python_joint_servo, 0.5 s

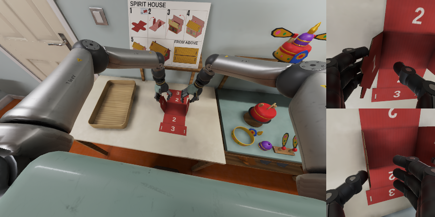R joints 93 19 -113 70 -57 19 55, 630 -74 117, -1 27 -96, -1 96 27, 39, tips 0 -29 144, 23 28 146, 0 28 147, -23 28 147. L joints 94 14 -120 67 -57 19 -122, 635 89 96, 0 -15 -99, 1 -99 15, 40, tips 0 30 145, 23 -27 146, 0 -28 146, -23 -28 147. Torso joints 710. Base. Camera 128 11 705, 56 9 -82, 16 -99 0
right.servo_j([1.618, 0.333, -1.969, 1.226, -1.001, 0.328, 0.957])
right.gripper.move(0.039)
right.move_thumb(0.000, -0.029, 0.144)
right.move_index(0.023, 0.028, 0.146)
right.move_middle(0.000, 0.028, 0.147)
right.move_ring(-0.023, 0.028, 0.147)
left.servo_j([1.640, 0.248, -2.090, 1.167, -0.994, 0.336, -2.134])
left.gripper.move(0.040)
left.move_thumb(0.000, 0.030, 0.145)
left.move_index(0.023, -0.027, 0.146)
left.move_middle(0.000, -0.028, 0.146)
left.move_ring(-0.023, -0.028, 0.147)
torso.move(0.710)
base.move(0.000, 0.000, 0.000)

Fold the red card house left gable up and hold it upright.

right.servo_j([1.484, 0.514, -1.834, 1.257, -0.790, 0.467, 0.859])
right.move_thumb(0.000, -0.029, 0.145)
right.move_index(0.023, 0.028, 0.147)
left.servo_j([1.580, 0.396, -1.992, 1.229, -0.841, 0.397, -2.182])
left.gripper.move(0.039)
left.move_index(0.023, -0.028, 0.146)
left.move_middle(0.000, -0.027, 0.146)
